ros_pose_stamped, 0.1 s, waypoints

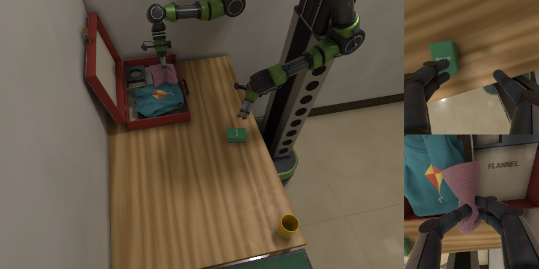R 544 -118 173, -1 -4 -100, 0 -100 4, 0, tips 0 -7 141, 12 10 145, -12 10 145. L 231 178 115, 25 -2 -97, -43 -90 -9, 70, tips 0 44 146, 12 -43 147, -12 -43 147. Base. Camera 591 953 1050, -13 -58 -80, -98 21 1
right_pose: {position: {x: 0.5437, y: -0.1177, z: 0.1728}, orientation: {x: 1.000, y: 0.000, z: -0.003, w: 0.018}}
right_gripper: {position: 0.0002}
right_thumb: {thumb_x: 0.0000, thumb_y: -0.0071, thumb_z: 0.1414}
right_index: {index_x: 0.0115, index_y: 0.0099, index_z: 0.1452}
right_middle: {middle_x: -0.0115, middle_y: 0.0104, middle_z: 0.1448}
left_pose: {position: {x: 0.2309, y: 0.1782, z: 0.1151}, orientation: {x: -0.966, y: 0.227, z: -0.123, w: 0.019}}
left_gripper: {position: 0.0697}
left_thumb: {thumb_x: 0.0000, thumb_y: 0.0442, thumb_z: 0.1457}
left_index: {index_x: 0.0115, index_y: -0.0426, index_z: 0.1467}
left_middle: {middle_x: -0.0115, middle_y: -0.0427, middle_z: 0.1466}
base: {forward: 0.0000, left: 0.0000, turn_left: 0.000}

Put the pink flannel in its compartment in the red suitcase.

right_pose: {position: {x: 0.5428, y: -0.1552, z: 0.1486}, orientation: {x: 1.000, y: 0.000, z: -0.002, w: 0.020}}
right_gripper: {position: 0.0000}
right_thumb: {thumb_x: 0.0000, thumb_y: 0.0143, thumb_z: 0.1289}
right_index: {index_x: 0.0115, index_y: -0.0096, index_z: 0.1346}
right_middle: {middle_x: -0.0115, middle_y: -0.0097, middle_z: 0.1349}
left_pose: {position: {x: 0.2308, y: 0.1778, z: 0.1152}, orientation: {x: -0.966, y: 0.227, z: -0.124, w: 0.019}}
left_gripper: {position: 0.0699}
left_thumb: {thumb_x: 0.0000, thumb_y: 0.0444, thumb_z: 0.1458}
left_index: {index_x: 0.0115, index_y: -0.0423, index_z: 0.1467}
left_middle: {middle_x: -0.0115, middle_y: -0.0420, middle_z: 0.1466}
base: {forward: 0.0000, left: -0.0002, turn_left: 0.000}
